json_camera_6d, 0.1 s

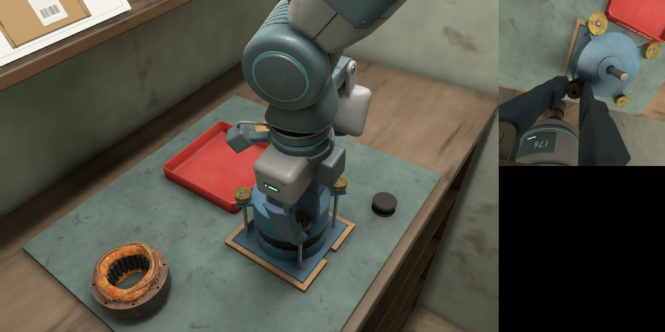R 72 64 552, 13 66 74, 57 -67 49, 23. Camera 545, -6 -74 -66
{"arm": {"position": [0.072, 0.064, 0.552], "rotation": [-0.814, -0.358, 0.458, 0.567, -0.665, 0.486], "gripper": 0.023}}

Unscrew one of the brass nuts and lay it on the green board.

{"arm": {"position": [0.084, 0.041, 0.547], "rotation": [-0.746, -0.417, 0.519, 0.650, -0.624, 0.433], "gripper": 0.000}}
